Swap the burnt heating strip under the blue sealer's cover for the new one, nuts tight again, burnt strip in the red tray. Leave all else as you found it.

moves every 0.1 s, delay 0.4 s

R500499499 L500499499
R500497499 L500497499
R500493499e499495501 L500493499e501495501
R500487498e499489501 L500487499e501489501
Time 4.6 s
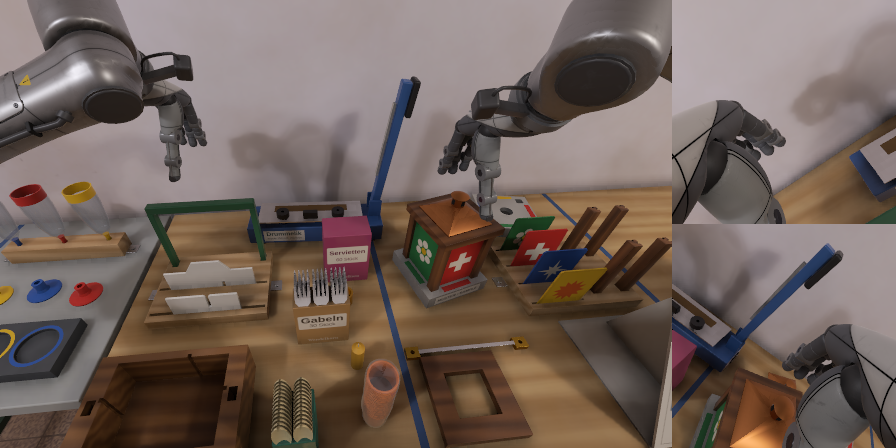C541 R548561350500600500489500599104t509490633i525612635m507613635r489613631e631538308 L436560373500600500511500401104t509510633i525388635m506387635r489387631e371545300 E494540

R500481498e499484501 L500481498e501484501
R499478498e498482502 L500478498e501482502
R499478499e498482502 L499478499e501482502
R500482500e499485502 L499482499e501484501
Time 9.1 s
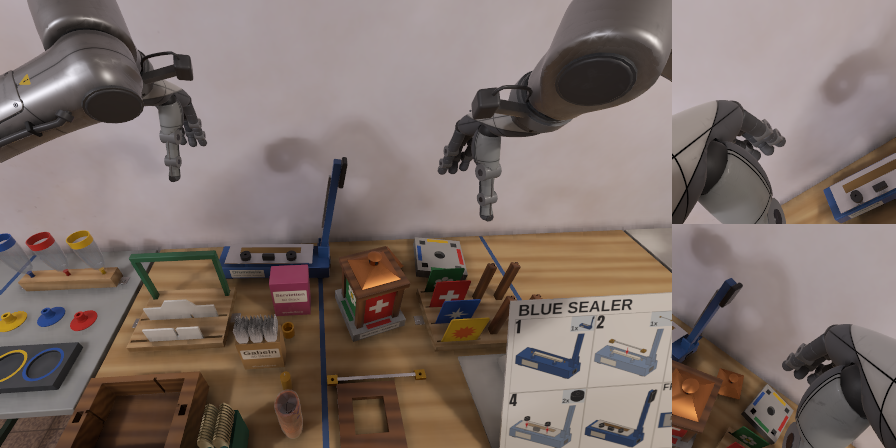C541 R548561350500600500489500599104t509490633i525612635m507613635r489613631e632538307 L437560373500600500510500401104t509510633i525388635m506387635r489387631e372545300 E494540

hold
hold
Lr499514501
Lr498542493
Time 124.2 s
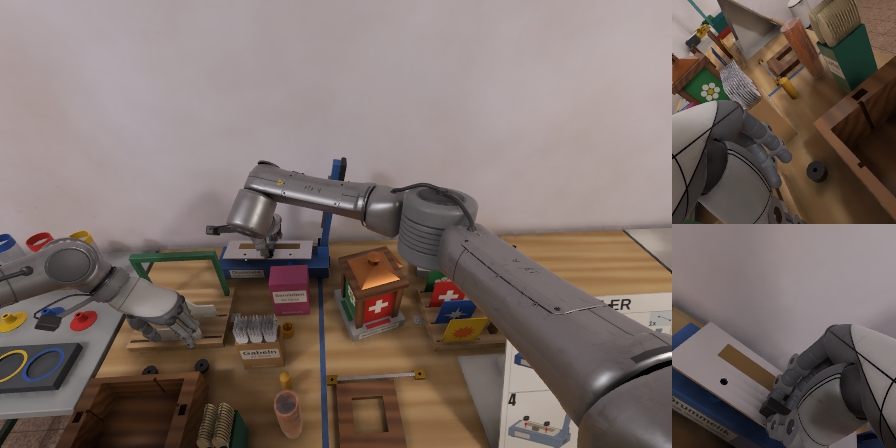C541 R455639393500600500498500600007t517539634i526562635m506562635r489547560e537570337 L418641333500600500400500502061t510500635i520394637m505452599r489457571e352565264 E494540

Rt501515495m500492497
R502491498t500515495
R503478496t500515495
R505464494t500515495
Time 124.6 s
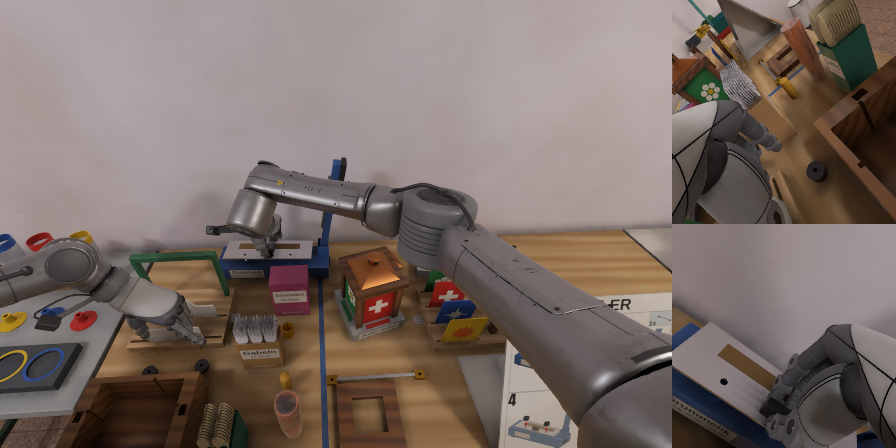C541 R455639393500600500498500600007t517539634i526562635m506562635r489547560e537570337 L418641333500600500400500502072t509510633i517390635m507453582r489457571e352565264 E494540

R507455492t500515495
R508449491t500515495
R508445490t500515495e511475505
R508444490t500515495
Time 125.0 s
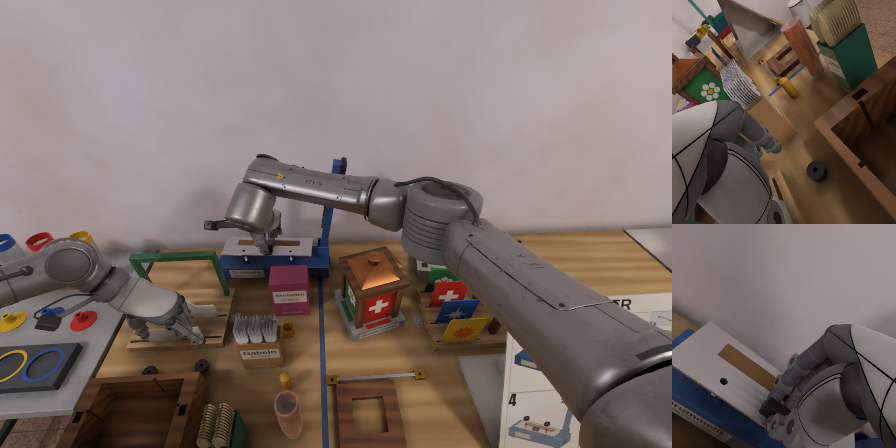C541 R456632392500600500498500600007t517539634i526562635m506562635r489547560e540566338 L418641333500600500400500502071t509510633i517392636m506453581r489457571e352565264 E494540

R508444490t500515495
R508444489t500515495
R508444489t500515495
R511445489t500515495
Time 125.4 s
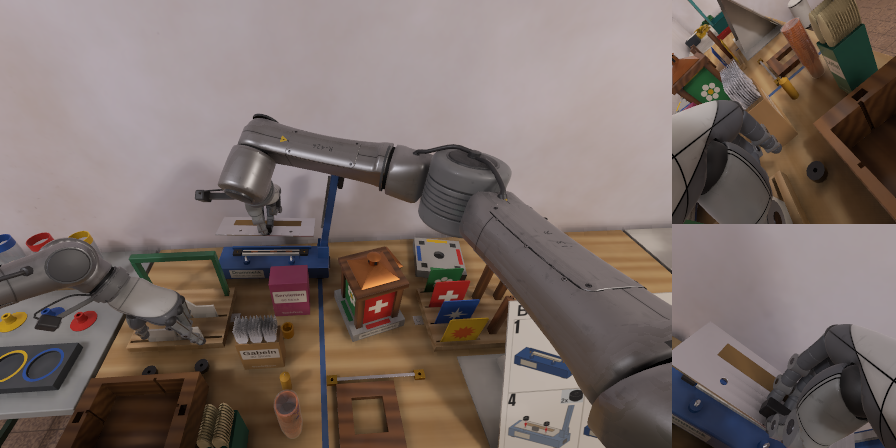C541 R459610389499600501498499600007t517539634i526562635m506562635r489547560e546554341 L418641333500600500400500502071t509510633i517392636m506453581r489457571e352566264 E494540

R516447488t500515495e512474499
R525453488t500515495e520478499
R536460487t500515495e529483499
R545471487t500515495e540489498
